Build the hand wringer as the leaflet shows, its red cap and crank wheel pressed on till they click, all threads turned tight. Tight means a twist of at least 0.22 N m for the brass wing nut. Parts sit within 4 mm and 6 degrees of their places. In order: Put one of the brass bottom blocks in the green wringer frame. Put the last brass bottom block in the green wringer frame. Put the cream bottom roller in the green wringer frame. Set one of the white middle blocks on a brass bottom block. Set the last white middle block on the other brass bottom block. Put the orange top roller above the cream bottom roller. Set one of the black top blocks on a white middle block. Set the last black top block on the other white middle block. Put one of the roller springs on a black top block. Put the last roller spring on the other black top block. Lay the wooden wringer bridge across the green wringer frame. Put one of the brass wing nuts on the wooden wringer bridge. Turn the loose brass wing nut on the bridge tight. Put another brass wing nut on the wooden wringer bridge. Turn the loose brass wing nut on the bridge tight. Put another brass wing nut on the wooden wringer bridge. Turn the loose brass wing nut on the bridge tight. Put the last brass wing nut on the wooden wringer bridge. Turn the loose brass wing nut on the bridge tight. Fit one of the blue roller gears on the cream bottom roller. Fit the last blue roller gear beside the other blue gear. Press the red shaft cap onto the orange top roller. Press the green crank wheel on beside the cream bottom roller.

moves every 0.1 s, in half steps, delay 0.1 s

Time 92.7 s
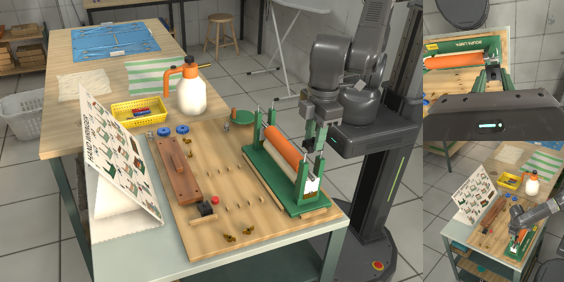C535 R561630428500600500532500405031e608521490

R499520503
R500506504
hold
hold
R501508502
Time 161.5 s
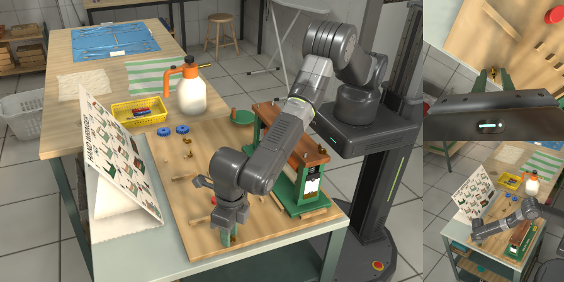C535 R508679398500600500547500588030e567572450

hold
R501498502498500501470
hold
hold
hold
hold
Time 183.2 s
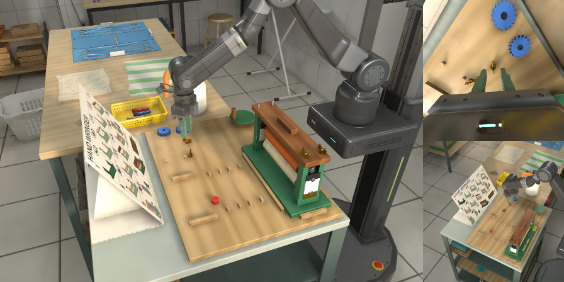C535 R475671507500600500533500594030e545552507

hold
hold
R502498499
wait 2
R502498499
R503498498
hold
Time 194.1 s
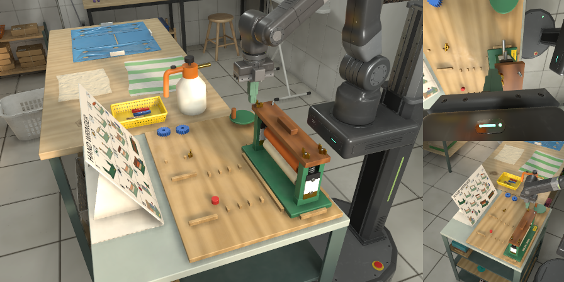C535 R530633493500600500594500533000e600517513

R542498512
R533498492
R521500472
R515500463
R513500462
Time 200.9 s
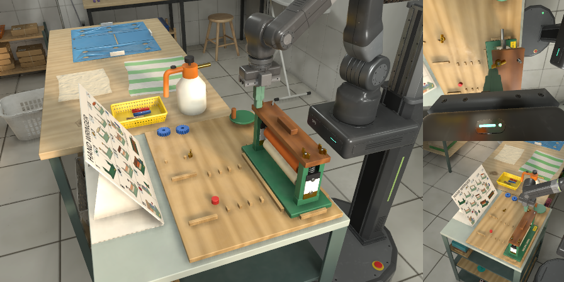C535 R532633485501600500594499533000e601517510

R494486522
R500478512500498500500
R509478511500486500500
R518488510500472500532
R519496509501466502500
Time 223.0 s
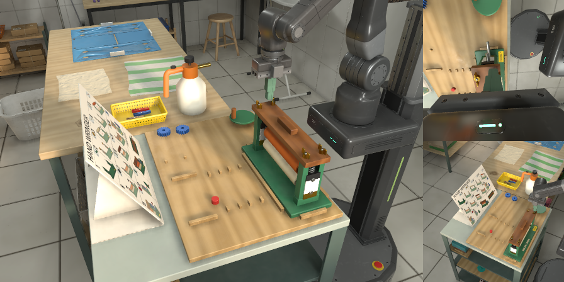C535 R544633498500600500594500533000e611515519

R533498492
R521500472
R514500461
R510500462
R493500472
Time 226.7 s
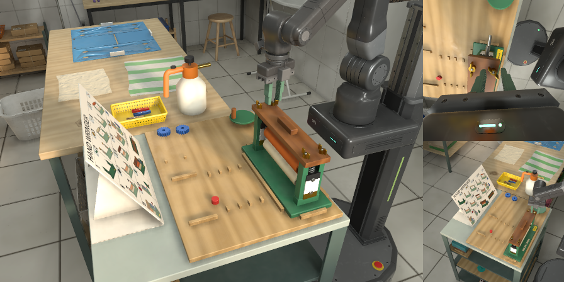C535 R545634494500600500583500556032e611515517

hold
hold
R500498500498500501468
hold
hold
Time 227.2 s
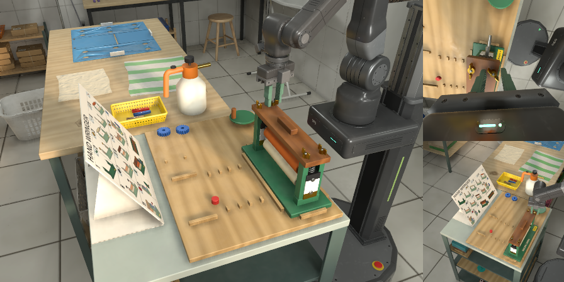C535 R545635494500600500583500556032e610515517

hold
hold
R503500501
R503500501500506500500
R503500501500540500500
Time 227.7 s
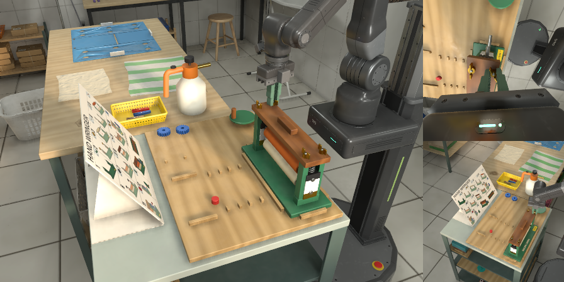C535 R545635494499600500583501556013e611515517

R503500501500576500500
R503500501500592500500
R501500502500588500500
R501500502500558500500
hold
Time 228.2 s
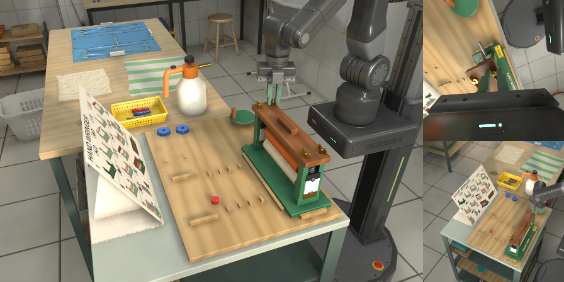C535 R545635494500600500600500494013e611515517

hold
R501500502500504500500
R501500502500506500500
R501500502500512500500
R501500502500520500500
R501500502500518500500
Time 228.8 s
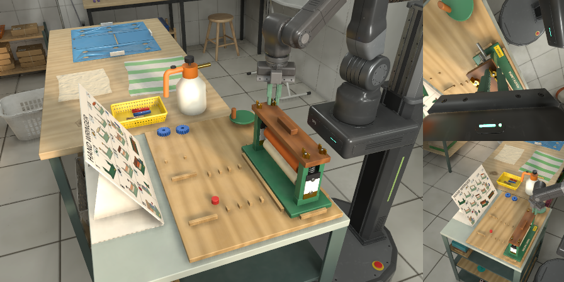C535 R545635494500600500599500487013e610515517

hold
hold
R501500502500504500511
hold
hold
hold
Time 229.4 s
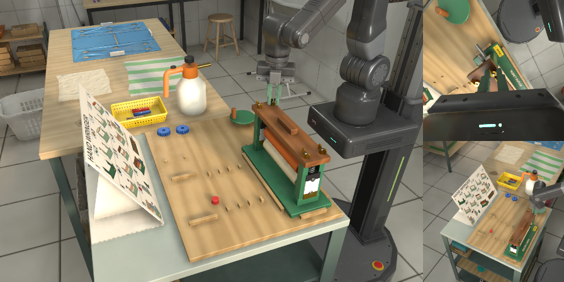C535 R545635494500600500598500481013e610515517

hold
hold
R500496500
R498476501498498501500
R492454502498492501506
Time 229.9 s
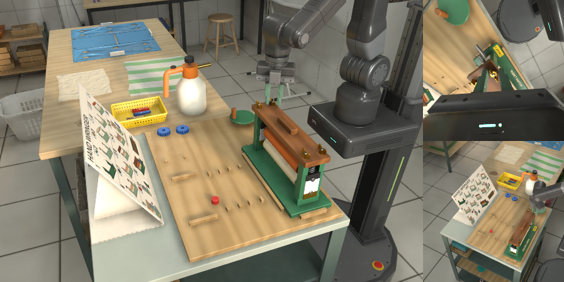C535 R545635494500600500598500480024e610515517

R477458509496480500500
R460472512493470500512
R454482513491464501500
R454482513491462501507
R455482515490464499500
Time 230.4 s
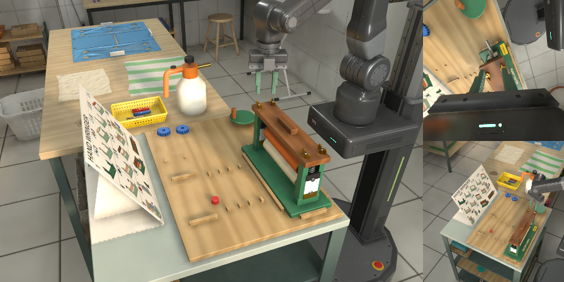C535 R538626497500600495600500500036e611515519

R457484514490464499505
R457484514492462498500
R457484514492462498506
R457484514491464496500
R458484515493464495505
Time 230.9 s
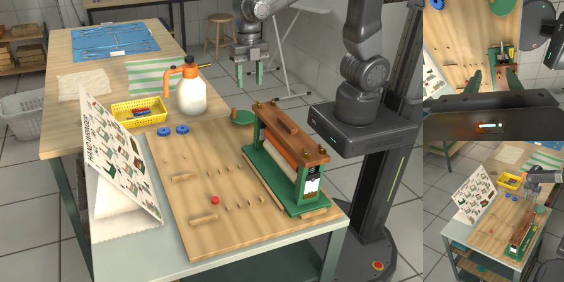C535 R527622500504599488595500532053e602516518

R458484515493464495500
R458484515493464495504
R458484515493464495500
R459488517493462495500
R461492516494462494500
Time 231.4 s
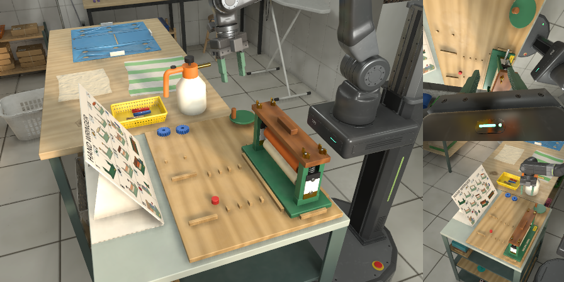C535 R514618505515597483577500564062e589520518

R462498515494464494500
R464510514495464491500
R470522515495464491500
R471530514496464493500
R475532512496464493500
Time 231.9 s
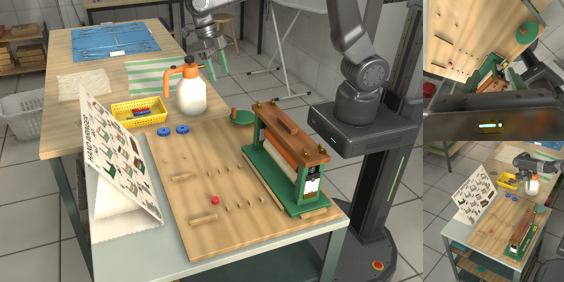C535 R503619509528595485550500587062e573527517

R477534511498464492500
R475536512498464492500
R476538514499464491500
R476538514499464491500
R478538513499462491500
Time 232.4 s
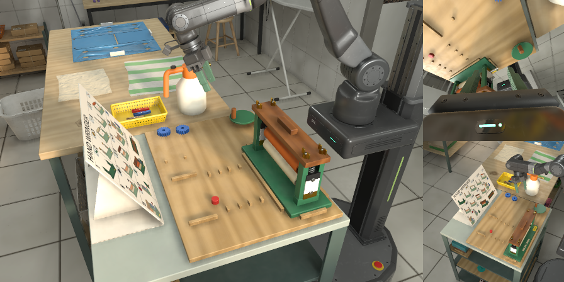C535 R496629513539592494517500599062e558538515

R478538513499462491500
R476538514501464490500
R473538513502464492500
R474540515502464492500
R476538514502464492500
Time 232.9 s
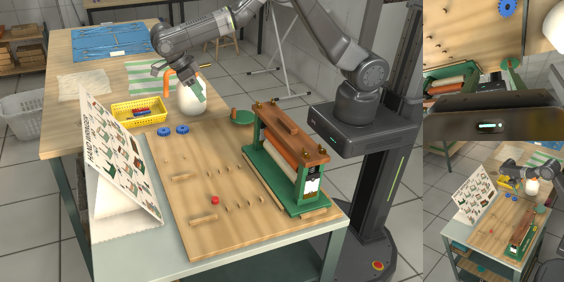C535 R489639516547588507486500599062e546550511

R474538515505464493500
R474538515505464493500
R474538515505464493500
R472538516505462493500
R471538514506462494500
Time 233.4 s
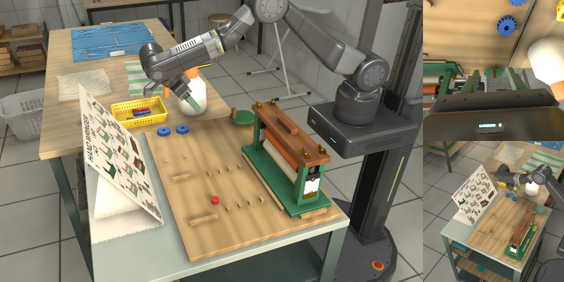C535 R481651521548583528450499587062e537563507

R471538514506464494500
R471538514506464494500
R472540516506464494500
R476546514507468496500
R480552509506476499500
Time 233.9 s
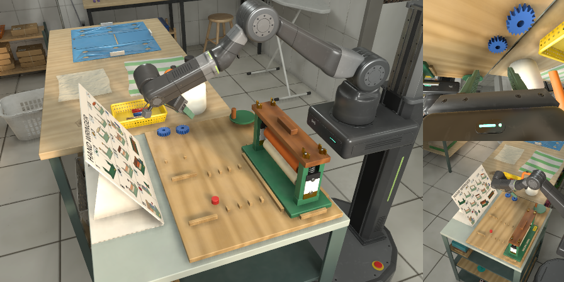C535 R472662525540578548423500564062e531574502

R491550505503488501500
R498540501500496500500
R503522501
hold
R503500501
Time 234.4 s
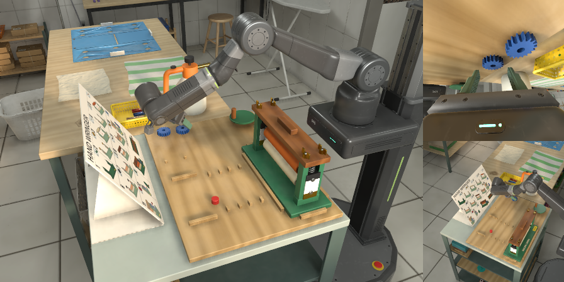C535 R470673526535577554417500555062e528581501

hold
hold
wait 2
R504496500
hold
hold
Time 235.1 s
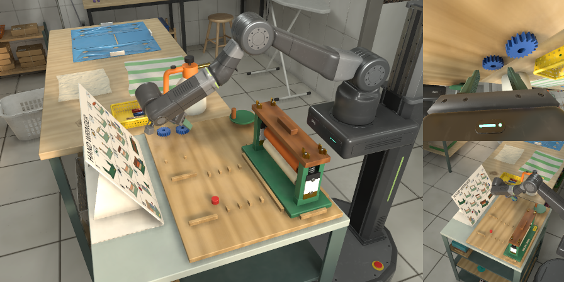C535 R470673526535577554417499555062e528581501

hold
R500510500500498500500
R500520500
R500524500500498500500
R500520500
R502512499
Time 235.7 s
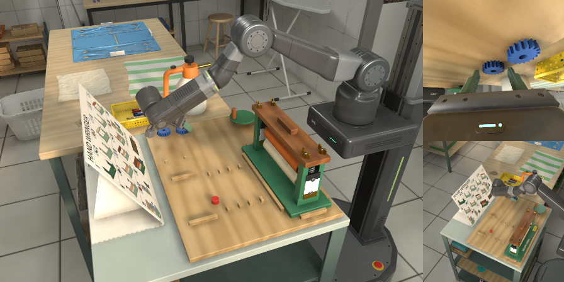C535 R470677526535577554416500554062e527583500

hold
hold
R501498502500500500460
R501498502500500500460
R503498501500500500460
hold
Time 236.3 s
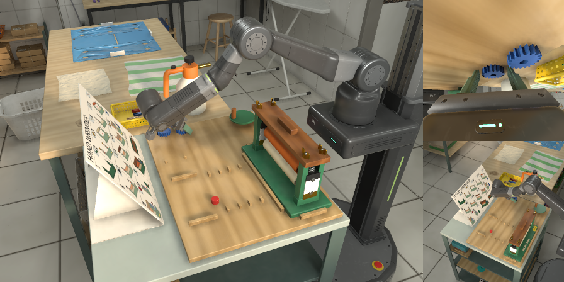C535 R469679526534577554416500554062e527585500

R502498499500500500460
R502498499500500500490
R502494499500500500490
R503474501500500500490
R505456501497498502500
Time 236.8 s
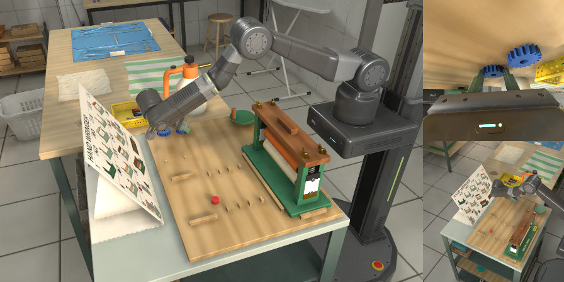C535 R470678526535577554416500554042e527584500

R518456499488492507500
R533468497479486512500
R539480496473482513500
R541486495471482514500
R541490495470482513500
